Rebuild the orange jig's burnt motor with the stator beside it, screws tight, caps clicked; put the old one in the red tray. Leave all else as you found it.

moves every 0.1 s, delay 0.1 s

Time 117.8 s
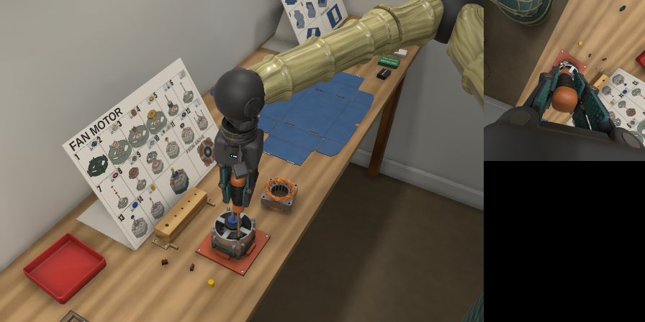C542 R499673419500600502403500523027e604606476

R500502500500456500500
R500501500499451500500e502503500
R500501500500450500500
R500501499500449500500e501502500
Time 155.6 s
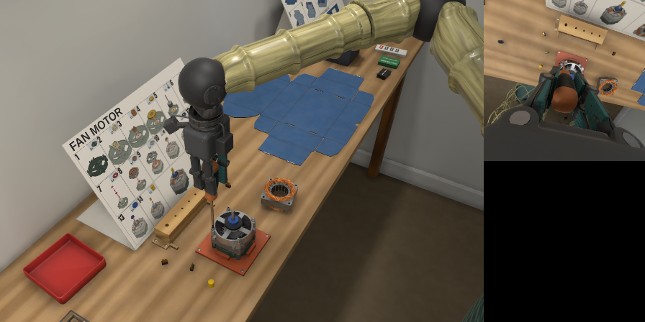C542 R484673428501600501539498592027e594605474

R500491499501489500500
R499491499501513500500e499500500
R499495499500532500500e499500500
R500499500499543500500e501498500
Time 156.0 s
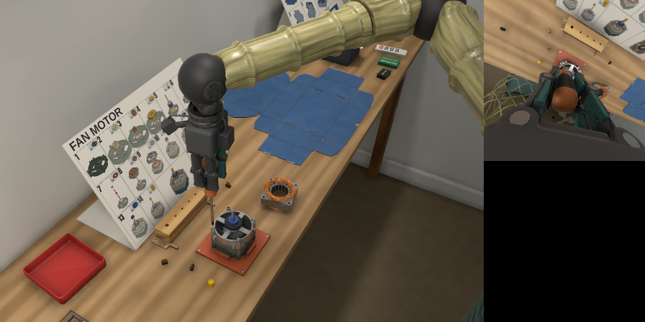C542 R484670428501600502550498586027e594604474

R500500500499548500500
R500500500500551500500e500499500
R499499499501551500500
R500499499500551500500e501498500
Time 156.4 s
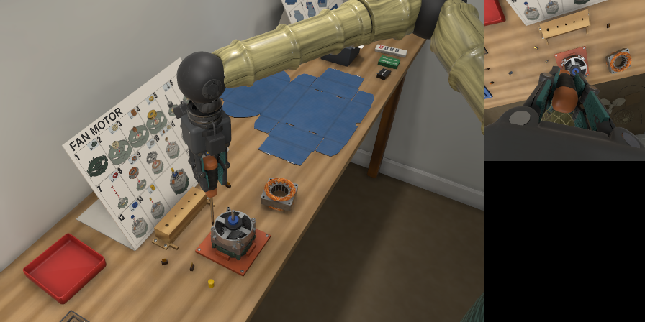C542 R484671428502600500596498529027e593603474

R500499499500551501500
R500500500500552501500e502499500
R500500500500551500500
R500500499499552500500e502498500
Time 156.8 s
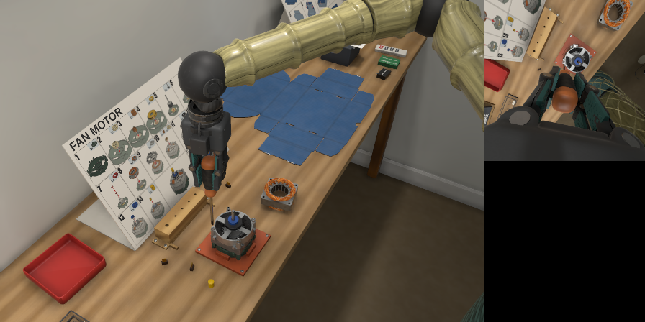C542 R484671428501600499588499453027e594601474

R500499499500552500500
R500499500500551500500e502498500
R500499499500551501500
R500500499500550501500e502499500
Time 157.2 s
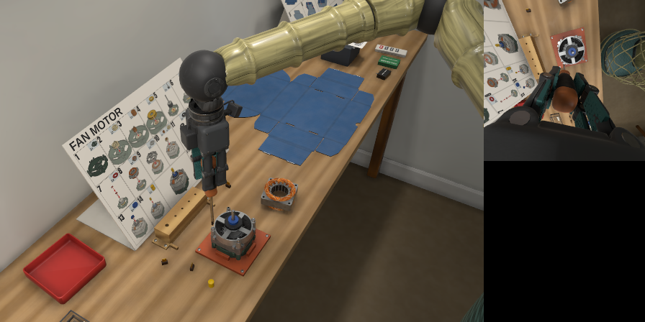C542 R484671428500600499530499405027e595600474

R500499500500550500500
R500499500499549500500e502498500
R500499499500549500500
R500500499500550500500e501498500
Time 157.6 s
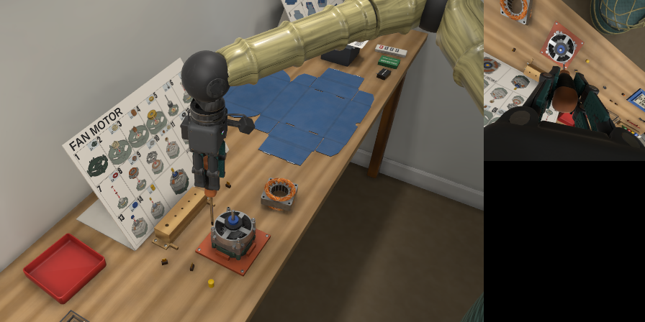C542 R484671428499600499457499410027e596599474

R500499499500550500500
R501500499500549500500e501498500
R500499499500549501500
R500500499500550501500e499496499
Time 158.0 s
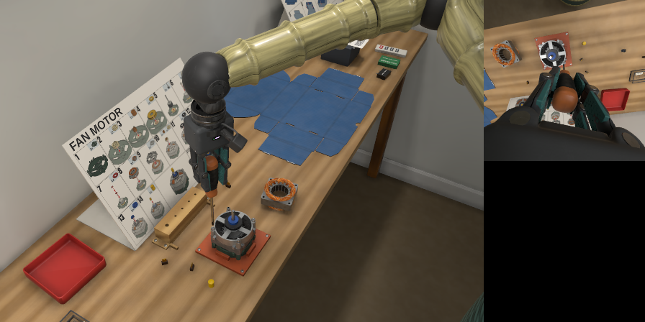C542 R484671428498600501407499463027e596597473

R500499499500550500500
R500499499499549500500e498497499
R500499499500540501500
R500500500500520500500
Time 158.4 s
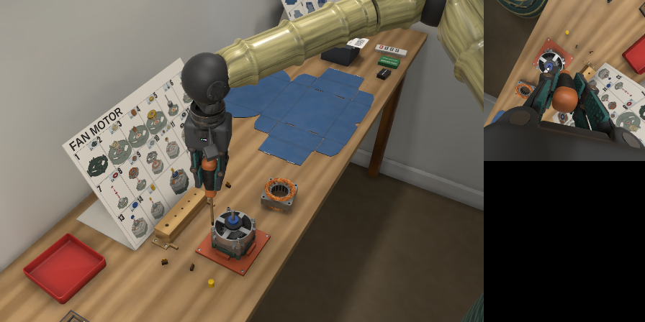C542 R484671428499600502405498531027e595596473

R500499500500506500500
hold
hold
R500503499
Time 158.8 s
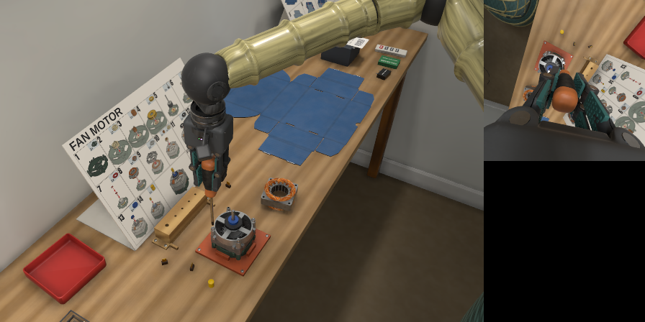C542 R484671428499600502407498536027e595595473

R500506499
R500507499
R500506499499496500500e500506501
R500504500500479500500e500507501
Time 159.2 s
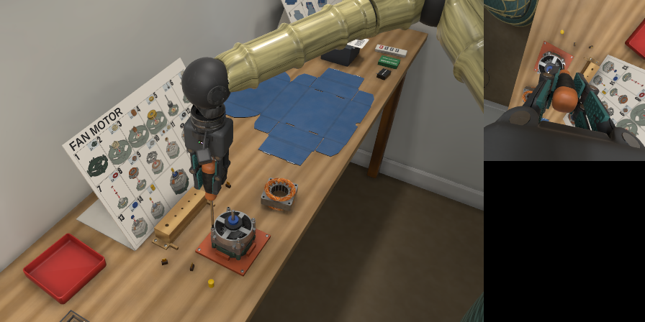C542 R484673428499600502406498534027e594596473

R500503500500460500500e501506501
R499503500500451500500
R499503500500450500500e501505501
R499503500500450500500
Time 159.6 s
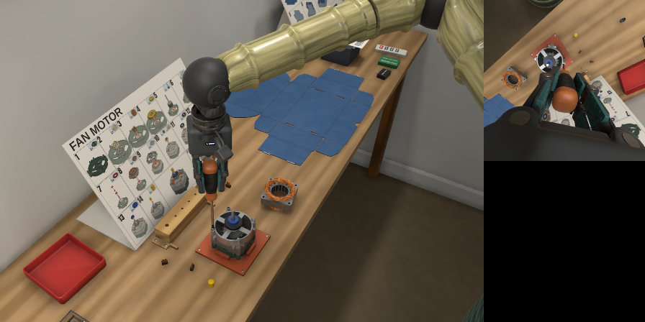C542 R484673428499600501405499469027e595598473

R500502500500449500500e501507501
R500502500500449500500
R500502500500449500500e501505501
R499502499500450500500
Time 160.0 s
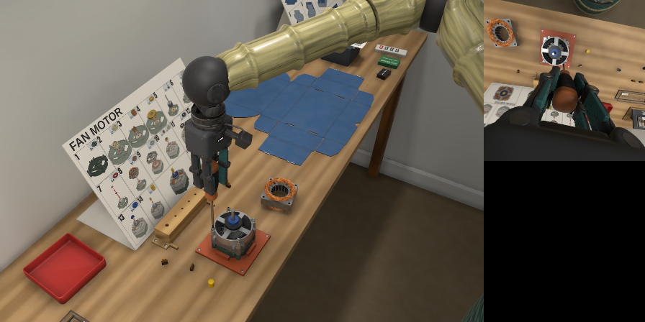C542 R484673428499600499452499412027e595600474

R499502499500449500500e500504501
R499502499500449500500
R500502499500449500500e500505501
R500502499500449500500
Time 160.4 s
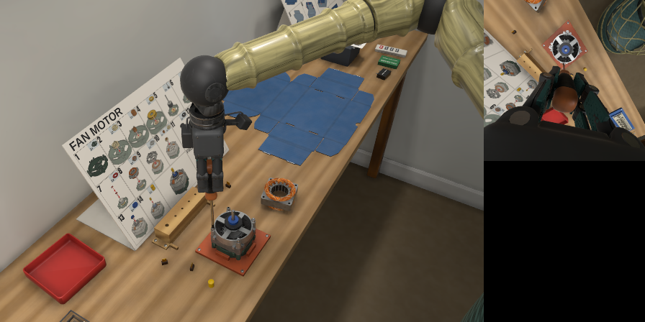C542 R484673428500600499526499403027e595601474

R500502499500449500500e500505501
R499502499500449500500
R499502499500449500500e497504500
R500502499500449500500
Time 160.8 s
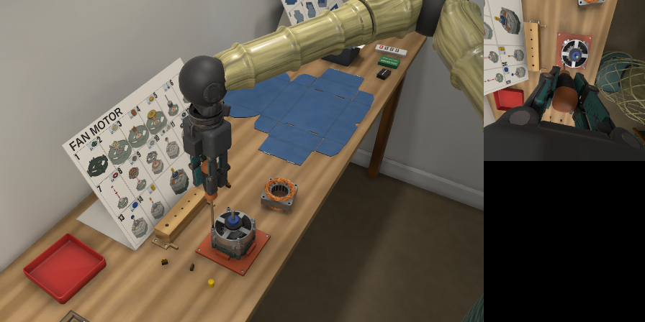C542 R484673428502600499585498448027e594602474

R500502499500449500500e500505501
R500502500500448500500
R500502500500448500500e499503500
R500502500500448500500e501506501
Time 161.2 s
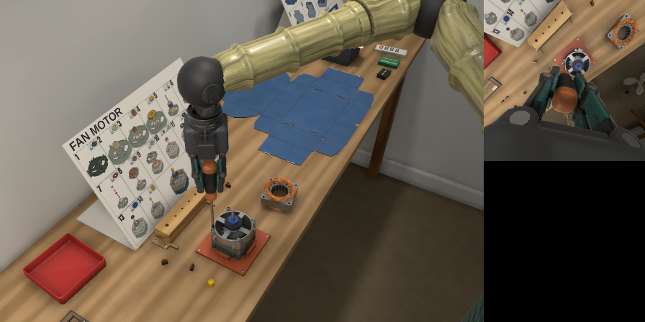C542 R484673428502600500598498522027e593603474

R500502499500447500500
R500502500500447500500e499504500
R500502499500448500500
R500501500500451500500
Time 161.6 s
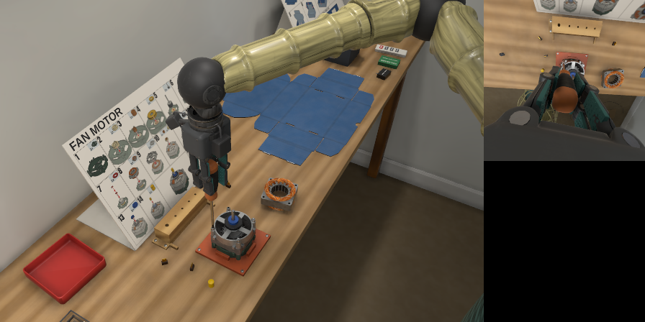C542 R484673428502600501554498584027e593604474

R500497500500468500500e500502500
R500491500500490500500
R499491499500513500500
R500495498500531500500
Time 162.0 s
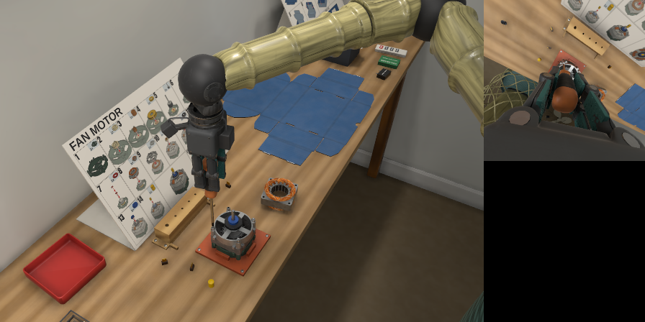C542 R484671428501600501537498593027e594603474

R499499499500543500500e500498500
R499499500500549500500
R500500500500551500500e500499500
R500499499500551500500
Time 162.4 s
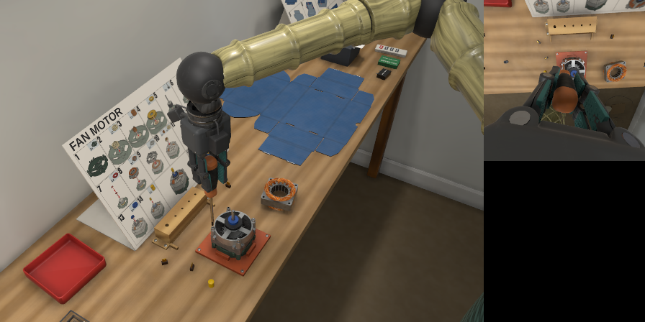C542 R484670428502600500588498547027e593602474

R500500499500551500500e501498500
R500499499500552500500
R500500500500552500500e502499500
R500499500500551500500
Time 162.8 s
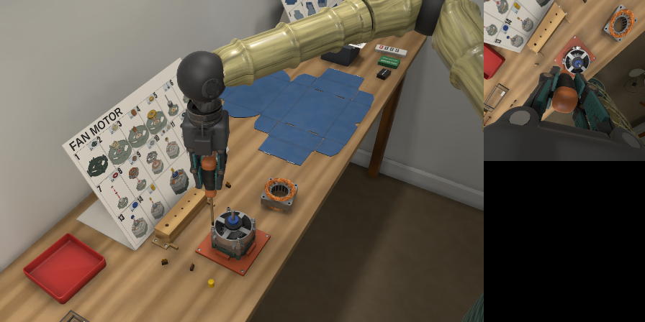C542 R484671428502600499596498472027e594601474

R500499500500552500500e502498500
R500499499500552500500
R500501499500551500500e502498500
R500500499500551500500
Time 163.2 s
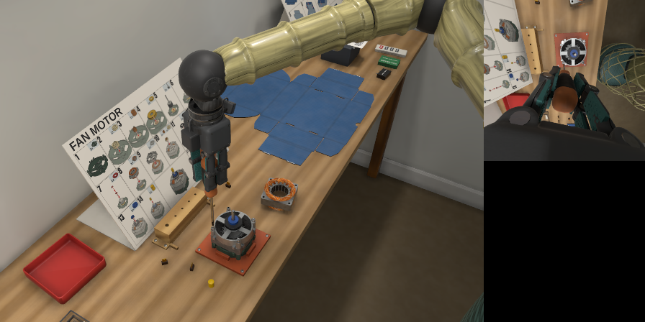C542 R484671428501600498548498412027e595600474

R500499500500550500500e502498500
R500498500500550500500
R500500499500549500500e502497500
R500500499500550500500
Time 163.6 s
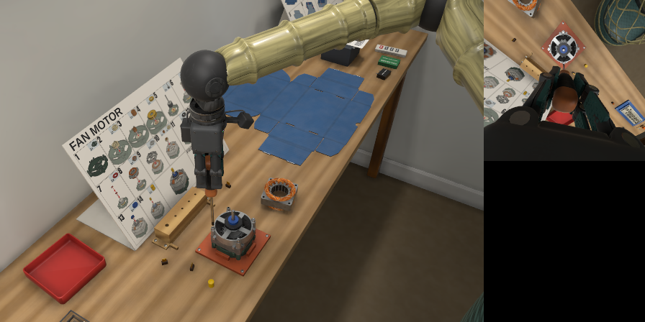C542 R484671428499600499475498403027e595598474

R500500499500550500500e501498500
R500499499500549500500
R500499499500549500500e501497500
R500499499500549500500
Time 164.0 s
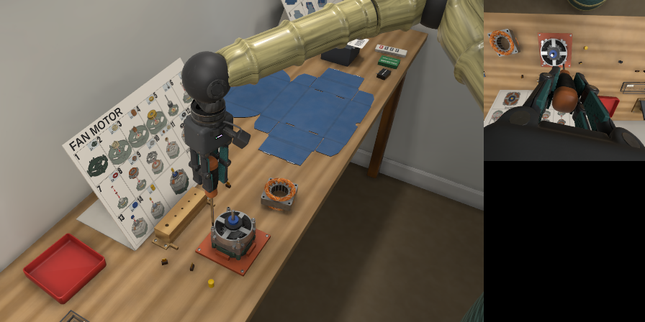C542 R484671428498600500416499447027e595597473

R500500500500549500500e499496499
R500499500500550500500
R500499499500550500500e498497499
R500499499500539500500
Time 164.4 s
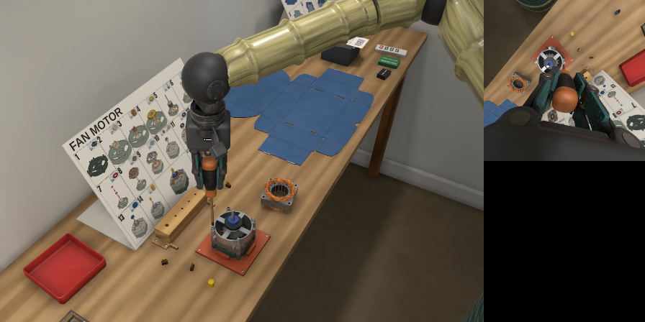C542 R484671428499600501402499519027e595595473

R500500499500520500500
hold
hold
R500502500
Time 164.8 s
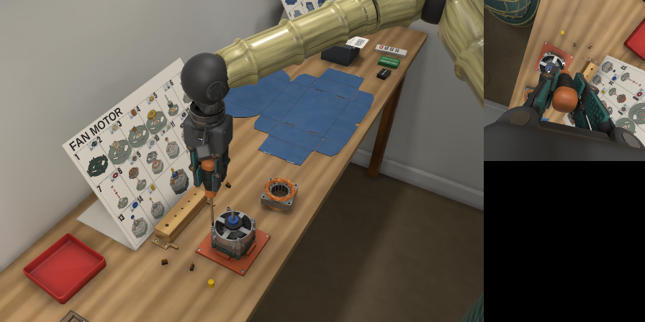C542 R484671428499600501407499536027e595594473

R500505500501501501500
R500506500
R500505499500496500500
R500504500500479500500e501505501
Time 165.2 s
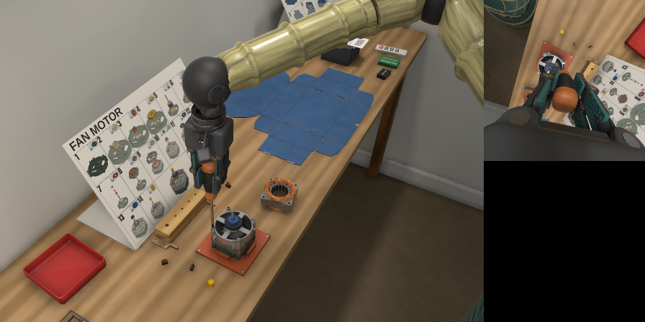C542 R484673428499600501406498534027e595595473

R500502500500460500500e503508502
R500502500500451500500
R500502499501450500500e501504501
R499502499501450500500
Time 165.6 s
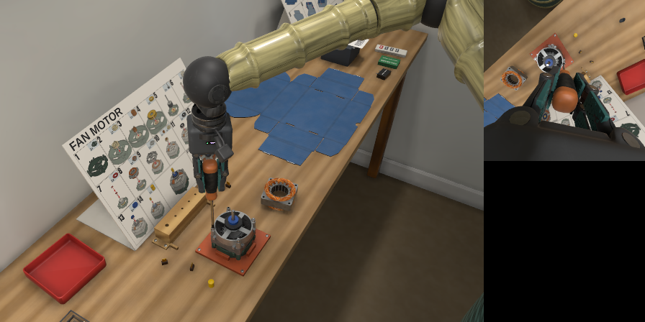C542 R484673428498600500405498469027e595597473

R499502500500449500500e501505501
R499502500500449500500
R500502500500449500500e500506501
R500502499501449500500
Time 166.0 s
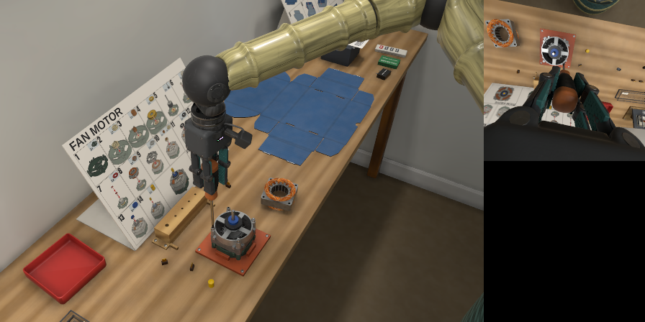C542 R484673428499600499452498412027e595598474

R500502499501449500500e500505501
R500502500500450500500
R500502500500449500500e500506501
R499502499501449500500
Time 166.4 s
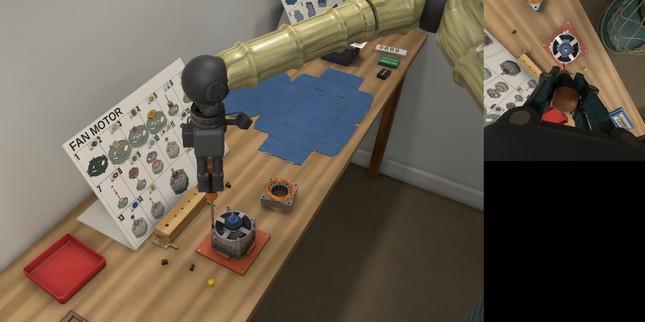C542 R484673428500600498526498403027e595600474

R499502499501449500500e497503500
R499502499501449500500
R500502500501450500500e500504501
R500502500500449500500
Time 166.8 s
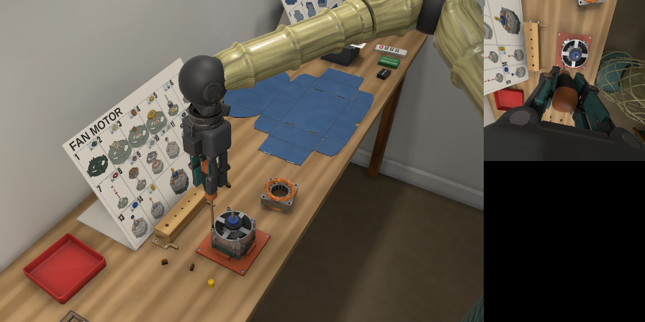C542 R484673428501600499585498447027e594601474

R500502500500447500500e500505501
R500502499501446500500
R500502499501447500500e498503500
R500502500501448500500
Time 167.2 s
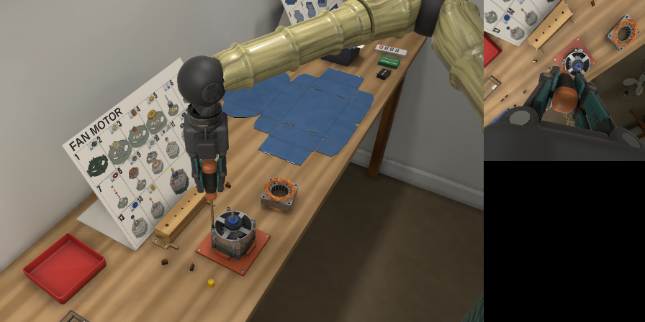C542 R484673428502600500597498523027e593602474

R500502500500447500500e501504501
R500502500500447500500
R500502500501447500500e501505501
R500500500501452500500
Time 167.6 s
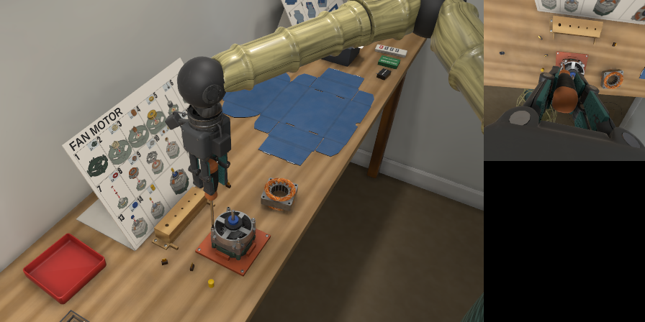C542 R484673428502600501552498585027e593603474

R500495500501471500500
R500490500500494501500
R500491499500517501500e502498500
R500497499500534500500e500499500
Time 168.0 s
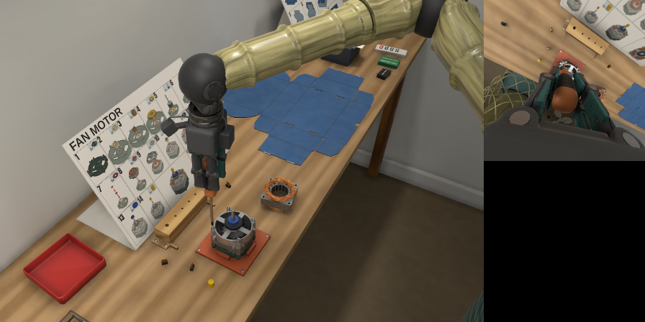C542 R484670428501600502540498592027e594602474

R499500499500544499500
R499500500500549500500e498496499
R500499499500551500500e500500500
R501499499500552501500
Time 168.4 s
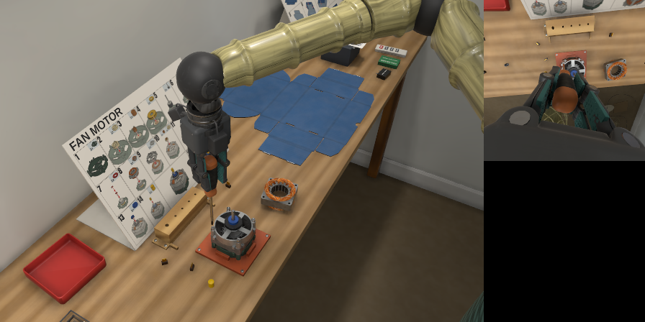C542 R484670428502600501590498543027e594601474

R500499500500552501500e502498500
R499499500500551500500
R500500499499552500500e502497500
R500500499500552500500
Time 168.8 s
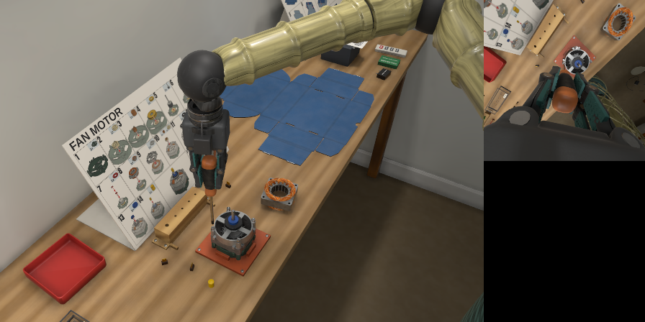C542 R484670428501600499594499467027e594600474

R501500500500552500500e502499500
R500499500500551500500
R500499499500551501500e503498500
R499499499500551501500
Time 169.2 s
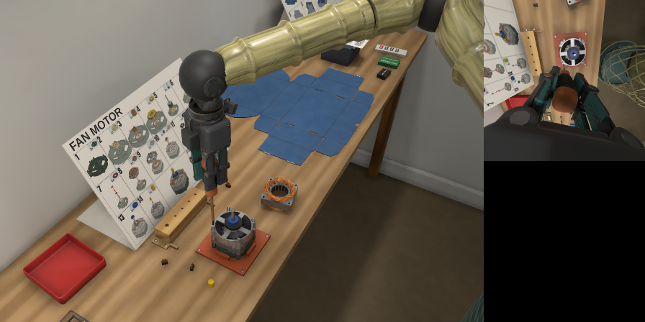C542 R484670428500600499544499410027e595599474

R500500499499550500500e502498500
R500499500499549500500
R500500500500549500500e502497500
R500499499500550500500
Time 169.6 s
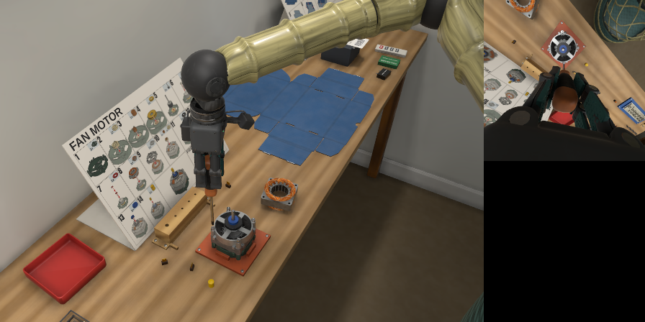C542 R484670429499600499470499404027e596597473

R500499499500550500500e501497500
R500499499500549500500
R501500499500549500500e499497499
R500500499500549501500
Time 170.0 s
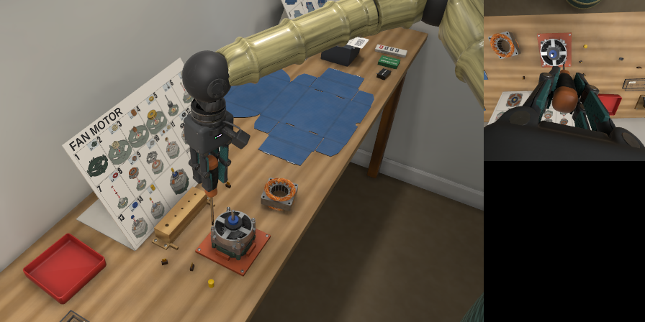C542 R484670428498600500413499450027e596595473

R500500499500549501500e499497499
R500499499500549500500
R500499499499550500500e498497499
R500499499500536500500
